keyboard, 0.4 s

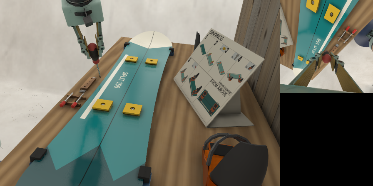R -157 318 952, 8 88 48, -97 18 -17, 32. Base. Camera 483, 3 46 89, 100 -7 0

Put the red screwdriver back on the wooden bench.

> a29 f12 s79 i6 e10 j2 x8
